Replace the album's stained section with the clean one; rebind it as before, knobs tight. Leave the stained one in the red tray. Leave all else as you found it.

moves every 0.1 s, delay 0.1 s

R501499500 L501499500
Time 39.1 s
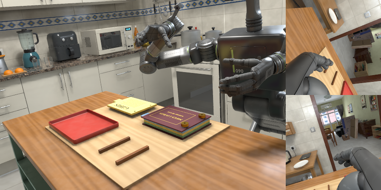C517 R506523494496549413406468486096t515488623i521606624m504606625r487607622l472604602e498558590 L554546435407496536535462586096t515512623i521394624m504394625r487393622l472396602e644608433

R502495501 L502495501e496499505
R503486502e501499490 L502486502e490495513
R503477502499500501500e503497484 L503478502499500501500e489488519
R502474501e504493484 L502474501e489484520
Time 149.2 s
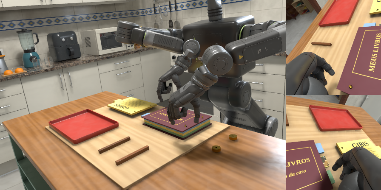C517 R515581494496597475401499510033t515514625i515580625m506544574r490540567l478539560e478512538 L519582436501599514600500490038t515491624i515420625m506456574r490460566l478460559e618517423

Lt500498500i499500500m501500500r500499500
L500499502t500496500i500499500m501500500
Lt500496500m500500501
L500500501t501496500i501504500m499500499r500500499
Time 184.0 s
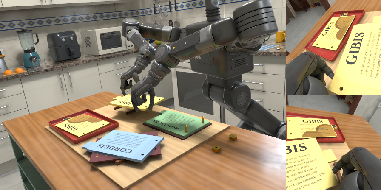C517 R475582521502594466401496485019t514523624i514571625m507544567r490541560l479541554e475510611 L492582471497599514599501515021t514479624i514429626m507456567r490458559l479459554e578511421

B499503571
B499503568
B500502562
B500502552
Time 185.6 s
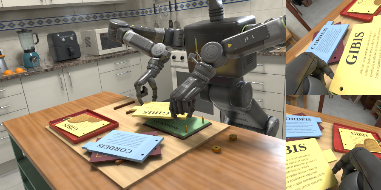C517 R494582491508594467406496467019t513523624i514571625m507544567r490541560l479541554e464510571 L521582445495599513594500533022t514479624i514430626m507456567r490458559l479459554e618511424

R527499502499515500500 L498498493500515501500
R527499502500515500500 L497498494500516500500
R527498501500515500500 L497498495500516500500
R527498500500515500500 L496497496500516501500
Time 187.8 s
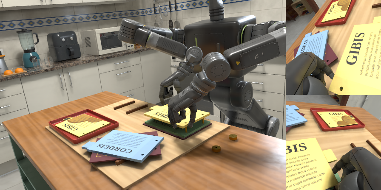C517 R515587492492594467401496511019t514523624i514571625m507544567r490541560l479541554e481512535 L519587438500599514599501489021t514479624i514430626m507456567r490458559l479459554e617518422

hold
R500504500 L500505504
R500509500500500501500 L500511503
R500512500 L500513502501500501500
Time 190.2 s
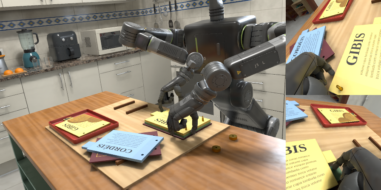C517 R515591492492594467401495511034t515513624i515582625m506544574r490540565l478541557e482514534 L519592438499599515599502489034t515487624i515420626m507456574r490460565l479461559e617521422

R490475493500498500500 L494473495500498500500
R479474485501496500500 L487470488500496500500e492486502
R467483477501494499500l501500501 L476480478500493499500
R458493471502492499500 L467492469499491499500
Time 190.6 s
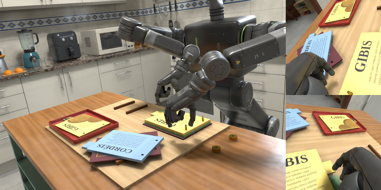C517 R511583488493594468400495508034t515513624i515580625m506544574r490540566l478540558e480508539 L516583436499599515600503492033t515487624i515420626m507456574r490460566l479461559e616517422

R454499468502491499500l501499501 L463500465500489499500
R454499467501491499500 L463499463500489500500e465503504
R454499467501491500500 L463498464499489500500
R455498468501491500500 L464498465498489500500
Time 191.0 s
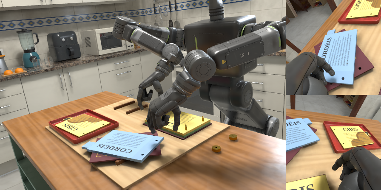C517 R490582473499596470400497494033t515513624i515580625m506544574r490540566l479539559e473509549 L500582419498599515600501509033t515487624i515420626m507456574r490460566l479461559e598518424

R455498468501491499500 L465498467499489500500
R456500469501492499500 L469501470499490500500
R457500469501492500500 L479505479499493500500
R461501471501492500500 L489509489
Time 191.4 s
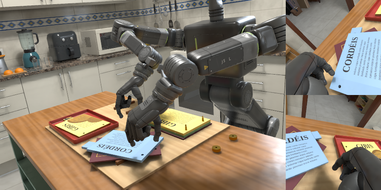C517 R471581459504596473402499482033t515513624i515580625m506544574r490540566l479539559e472513549 L485582405496599514597500523033t515487624i515420626m507456574r490460566l479461559e583524428

R474506480501495500500 L497507497499499501500
R487510490500497500500
R496507497
hold
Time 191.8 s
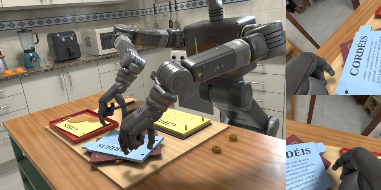C517 R461584451506597475403499474033t515513624i515580625m506544574r490540566l479539560e472517546 L484585403495599514597501525033t515487624i515420626m507456574r490460566l479461559e582525428

R501500501
R501500501
hold
hold
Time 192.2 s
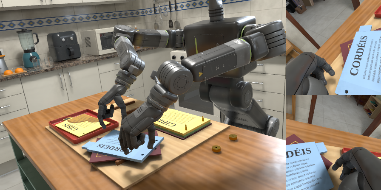C517 R461585451506597475403499475033t515513624i515580625m506544574r490540566l479539559e472517546 L484585403495599514597501525033t515487624i515420626m507456574r490460566l479461559e582525428

R499507501 L501507501500499500500e497500502
R499515500500499500500 L501515501499498500500e496504501
R499517501 L500517502
R500514501 L500514502
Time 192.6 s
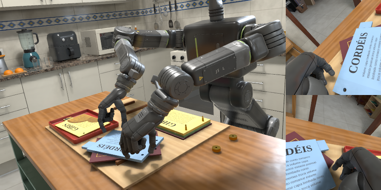C517 R461589451506597475403499474033t515513624i515580625m506544574r490540566l479539559e472519546 L484589403495599513596501526033t515487624i515420626m507456574r490460566l479461559e582525428

R500507501 L500506501500500500500
L501501501
L501499502
hold
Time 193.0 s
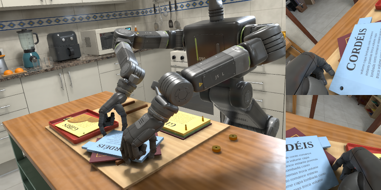C517 R461592451506597475404499474033t515513624i515580625m506544574r490540566l479539559e472521545 L484592403495599513596501527033t515487624i515420626m507456574r490460566l479461559e581528428

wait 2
Rt500505500i500494500 Lt500495500i500506500
Rt500511500i500489500 Lt500489500i500511500
Rt500511500i500488500 Lt500488500i500512500
Rt500503500i500496500 Lt500490500i500506500
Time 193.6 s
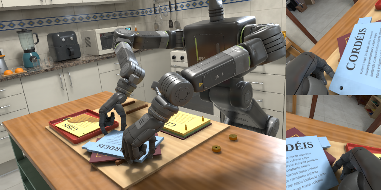C517 R461592451506597475403499474023t515520624i515573625m506544574r490540566l479539559e472521545 L484592403495599513596501527022t515479625i515428626m507456574r490460566l479461559e581528428

Rm500500499r500500499l500500499 Lt501499499i501503499
Rt502502499i501497499m500500497r500500497l500500497 Lt502498499i501506498m500500497r500499498l500500498
Rt502506499i501493499 Lr500500497
Rm500500497r500500497l501500497 Lt501492499i500507499m500500497r500500497l500500497
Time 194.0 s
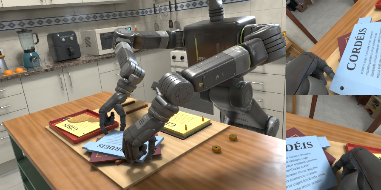C517 R460592451506597475403499474023t515520624i515572625m506544572r490540563l479539557e472521545 L484592403496599513596501527021t515480624i515431625m507456571r490460564l479461558e581528428

Rm500500497r500500497l501501498 Lm500500497r500500497
Rm500500497l500501498 Lm500500497r500500497l500500498
Rm500500497r500501498 Lt502493499m500500497r500499498l500499498
R501496500l500501499 L500495503
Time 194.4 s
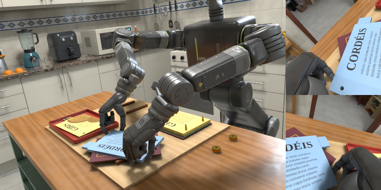C517 R460592451506597475403499474022t515521624i515572625m506544568r490540560l479540555e472521545 L484592403495599513596501527019t514478624i515431625m507456568r490460561l478460555e581528428

R501491499 L499490503
R502483499 L499483504t503494499r499499499l500500499
R502477500 L499477504
R502477500 L500476504
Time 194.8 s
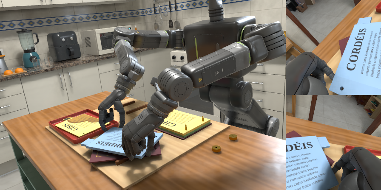C517 R460587451506597475403499474022t514521624i515572625m506544567r490541560l479541554e472518546 L484587403496599513596501527020t514478624i514431625m507456567r490459560l478460554e582525428

R502481500e503488499 L500481503
R502488499e503492498 L500487503
R502494499
hold
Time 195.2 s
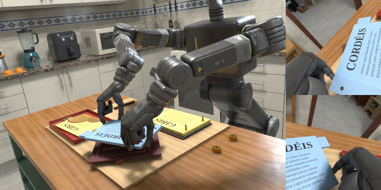C517 R460582451506597475403499474022t514521624i515572625m506544567r490541560l479541554e472515546 L484582403496599513596501527020t514478624i514431625m507456567r490459559l478460554e582522428

hold
R509498506500501500500 L504498508500502500500
R517498512500503500500 L509498513500503500500
R528498519499505500500 L517497519500505500500e518491494
R537498526499506500500 L523497524500507501500
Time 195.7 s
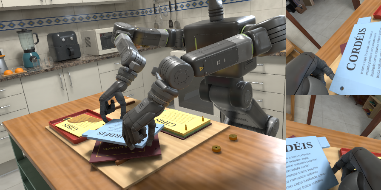C517 R463582453505597475403499476022t514521624i515572625m506544567r490541560l479541554e472514547 L486582405496599513597501525020t514478624i514431625m507456567r490459559l478460554e585522427

R543498531500508500500t504505500m500501499r500501499l500500499 L526497528501508501500
R546498533500509500500 L528498531501509500500
R547499533500509500500 L529498532500510500500e528495494
R547499533500509499500e507492492 L529498532500510500500e527493496
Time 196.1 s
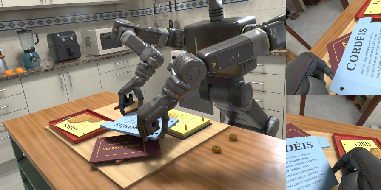C517 R482582467501597474401498489022t514521624i515572625m506545566r490542559l478541553e473509549 L498582416497599513599501512020t514478624i514431625m507456567r490459559l478460554e600518423

R547499533500509499500e510492488 L529498533501510500500
R547497532500509500500 L529497533501509500500t505494499
R547500532500509500500 L529499533501509499500
R543500529500508500500 L527499531500509500500
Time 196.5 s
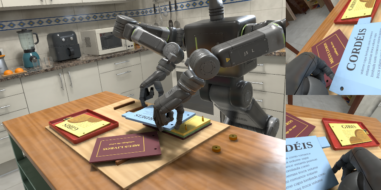C517 R501581481498596474400498502022t514521624i515572625m506545566r490542559l478541553e477506543 L510582429498599513600502499020t514479624i515431625m507456567r490459559l478460554e612516423

R535500524500507500500 L521500526500508500500
R526501518500505500500 L516501521501505500500
R515504510 L509503513501503499500
R506506504500501499500 L503505507
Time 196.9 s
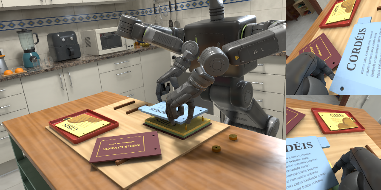C517 R514582491495596474401498511022t514521624i515572625m506545566r490542559l478541553e481508537 L519582437500599514599502490020t514479624i515432625m507456567r490459559l478460554e618517422

R501506500 L500506505
R500505500 L500505504
hold
hold
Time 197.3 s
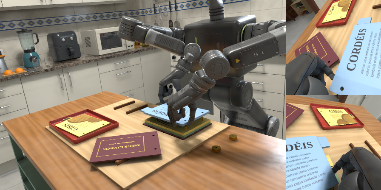C517 R515585491496597475401499512022t514521624i515572625m506545566r490542559l478541553e481509536 L519585438501599514599501489020t514479624i515432625m507456567r490459559l478460554e617518422

hold
L500499503
R500499499500500501500 L500499503500500501500
R500500499 L500500503
R500501499 L500502503
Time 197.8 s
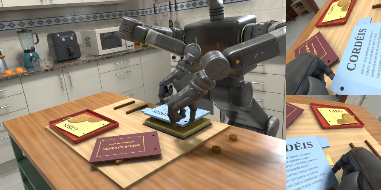C517 R515585491495597475401498512022t514521624i515572625m506545566r490542559l478541553e482509536 L519585438500599514599502489020t514479624i515432625m507456567r490459559l478460554e618518422

R500503499 L500503503
R500504500 L500503504
R500502500 L500502504
hold
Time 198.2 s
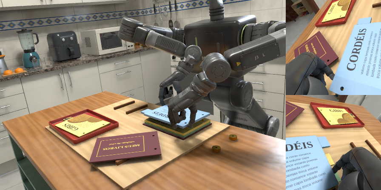C517 R515587491495597475401498512022t514521624i515572625m506545566r490542559l478541553e482510535 L519587438500599513599502489020t514479624i515432625m507456567r490459559l478460554e618519422

L500499503
hold
R500499499 L500499503
R500502499 L500503503e497499500
R500506500e501503497 L500506503e498500500
R500508501e501503497 L500507503e496501500
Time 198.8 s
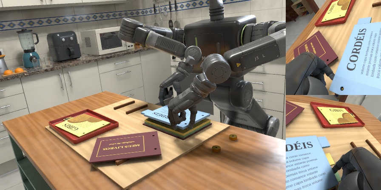C517 R515588491495597475401498512022t514521624i515572625m506545566r490542559l478541553e482511535 L519589438500599514599502489020t514479624i515432625m507456567r490459559l478460554e617519422

R500506501 L500505502
L500503502
L500501502
L500499502
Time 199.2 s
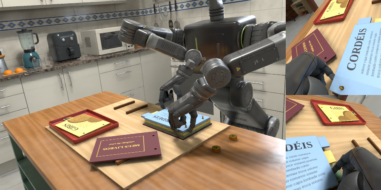C517 R515591492495597475401498512022t515521624i515572625m506545566r490542559l478541553e482512534 L519591438500599514599502489020t515479624i515432625m507456567r490459559l478460554e616519422

hold
Rt503503499i500496499 Lt502495500i500503500
Rt501501500i500499500 Lt501498500i500501500
Rt500499500i500501500 Lt500501500i500499500
Rt500499500i500501500 Lt500502500
Rt500498500i500502500 Lt501502500i500498500
Rt501497500i501502500 Lt501502500i500497500
Rt501494500i501505500m500500501r500500501l500500501 Lt501505500i500492500m500500501r500500501l500500501
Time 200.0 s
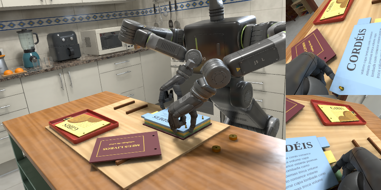C517 R515591491495597475401498512026t514519624i515575625m506545566r490542559l478541553e482512534 L519591438500599514599502489024t514481624i514429625m507456567r490459559l478460554e616519422

Rt501494500i501507500m500499504r500500502l501498503 Lt501509500i500491500m500500504r500501503l501501502
Ri500505500m500499505 Lt500507500m500500505r500501505l501502503
Rt500498500i500502500m500500505r500500502l501499503 Lt500502500m499500505r500501505l501501503
Rm500500504r500500502l500500502 Lt500498500r500500502
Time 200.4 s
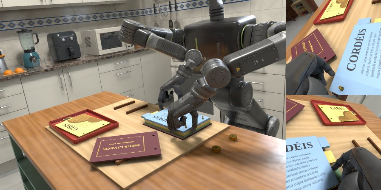C517 R515591491495597475401498512034t515513624i515581625m506544571r490542561l479539556e482512534 L519591438500599514599502489035t515489624i514420625m507457572r490460564l479461557e616519422

Rm500500503l500500502 Lm500500502r500500502l500500502
Rr499500502l500500502 Li501500500
Rl500500502 Lm500500501
R500498501r500500502 L500497501
R500491501r500499501 L500490501l501500501
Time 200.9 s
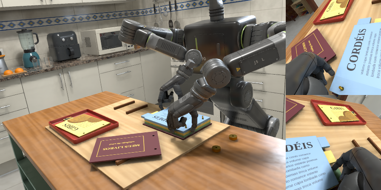C517 R515590491495597475401498512035t515513624i515581625m506544574r490542564l479539559e482512534 L519591438500599514599502489033t515487624i515420625m506457574r490460566l478461559e616519422

R498483500500499500500r500499501 L500482501500499500500
R490478495500496500500 L496477497500495500500
R480477488500492500500r500499501 L492477491500490500500
R469485479500488499500 L487485486500485500500
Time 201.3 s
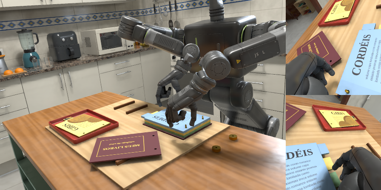C517 R511583488497597475400498506035t515513624i515581625m506544574r490541565l479539559e479507540 L517582436498599514600502496033t515487624i515420625m506457574r490460566l479461560e617516422

R461494473499485499500 L485494484500483499500
R457499471499483500500 L484499483500482499500
R457499471500483501500 L484499483500482500500
R457499471500483500500 L485498483499481500500e486495502
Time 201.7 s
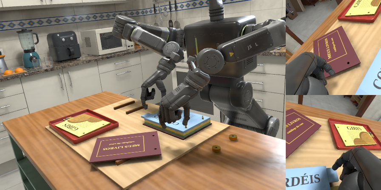C517 R494581476503597475402499482035t515513624i515581625m506544574r490540566l479539559e472507551 L510581428496599514598501522033t515487624i515420625m506457574r490460566l479461560e611512423

R458499472499483500500 L486498483499482500500
R457499471499483500500e491506513 L485498483499481500500
R457499471499483500500 L484499483500481500500
R458499471499483500500 L484499483500482500500
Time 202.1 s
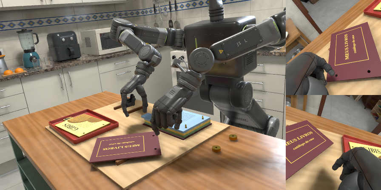C517 R478581465509597477408499462035t515513624i515581625m506544574r490540566l479539559e469509555 L505581421493599512590501545033t515487624i515420625m506457574r490460566l479461560e607510424

R458500471499483500500 L485500483500482500500
R458499470499484500500 L485500483499482500500
R459499471499484500500 L487503484499483500500e480508502
R461502472499484500500 L491509490499488500500
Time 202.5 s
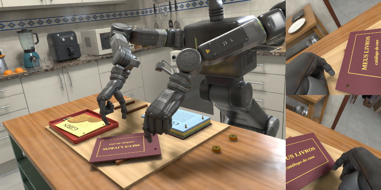C517 R458581450516597480422500438035t515513624i515581625m506544574r490540566l479539559e468516553 L497582412490599510573501569033t515487624i515420625m506457574r490460566l479461560e596511426

R466505475499486500500 L496513496500494500500
R479509484499491500500 L499508499
R493513494
R500510499
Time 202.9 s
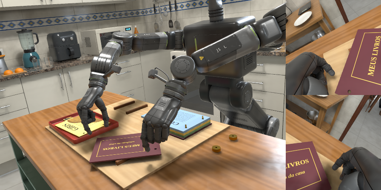C517 R449585443519597482431500428034t515513624i515581625m506544574r490540566l479539559e470525547 L496586411490599509569500572033t515487624i515420625m506457574r490460566l479461560e594513426

hold
hold
hold
R501508501 L500507501
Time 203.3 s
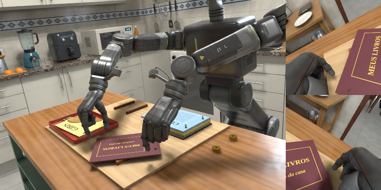C517 R448586443518597481431499428034t515513624i515581625m506544574r490540566l479539559e470526547 L496586411490599509569501572033t515487624i515420625m506457574r490460566l479461560e594513426

R502515502500500501500 L500515502
R501518502 L500518502
R501514501 L500514501
R501508501 L501507501
